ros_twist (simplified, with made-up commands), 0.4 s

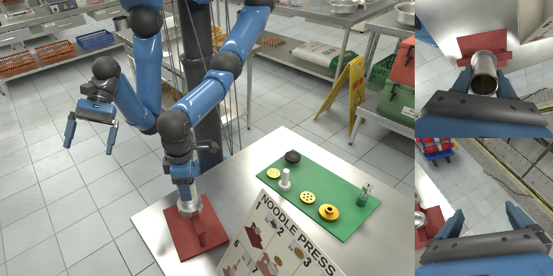R 482 -448 336, 68 -39 -62, -21 -91 35, 94. L 586 -223 194, 0 0 -100, 98 -22 0, 52. Base. Camera 1092 -248 780, -76 15 -63, 27 96 -9

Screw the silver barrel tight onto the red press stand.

right_twist: {linear: {x: 0.000, y: 0.000, z: 0.000}, angular: {x: 0.00, y: 0.00, z: 0.00}}
right_gripper: {position: 0.094}
left_twist: {linear: {x: 0.000, y: 0.000, z: -0.001}, angular: {x: 0.00, y: 0.00, z: -2.09}}
left_gripper: {position: 0.041}
cmd_vel: {linear: {x: 0.000, y: 0.000}, angular: {z: 0.000}}
